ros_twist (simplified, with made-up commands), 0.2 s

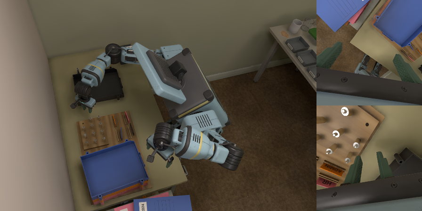R 606 -160 117, 0 -1 -100, 70 -72 1, 32. L 357 371 431, 0 0 -100, 45 -89 0, 110. Base. Camera 616 826 1611, -24 -50 -83, -94 32 8

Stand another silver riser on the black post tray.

right_twist: {linear: {x: -0.003, y: 0.121, z: -0.043}, angular: {x: -0.01, y: 0.01, z: 0.21}}
right_gripper: {position: 0.032}
left_twist: {linear: {x: 0.000, y: 0.000, z: 0.000}, angular: {x: 0.00, y: 0.00, z: 0.00}}
left_gripper: {position: 0.110}
cmd_vel: {linear: {x: 0.000, y: 0.000}, angular: {z: 0.00}}
